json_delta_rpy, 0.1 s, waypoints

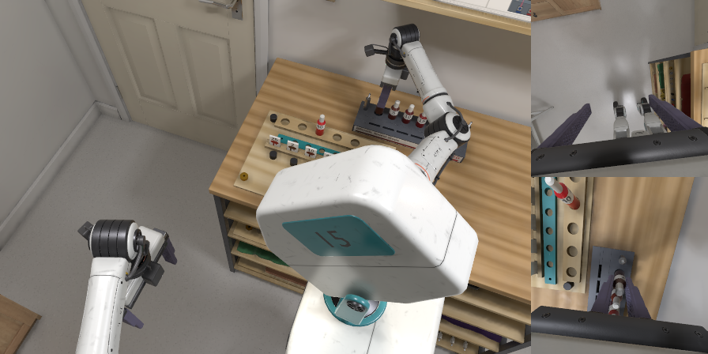R 129 -767 96, 0 0 -100, 2 -100 0, 26. L 432 86 307, 0 0 -100, 0 -100 0, 128. Base. Camera 128 234 1172, 19 -47 -86, -93 -38 0

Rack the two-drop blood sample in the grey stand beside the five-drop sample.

{"right": {"position": {"x": 0.0, "y": 0.0, "z": -4.0}, "rotation": {"roll": -0.1, "pitch": -0.2, "yaw": 0.3}, "grip": 0.00}, "left": {"position": {"x": 0.0, "y": 0.1, "z": 0.0}}, "base": {"forward": -0.2, "left": 0.0, "turn_left": 0.0}}
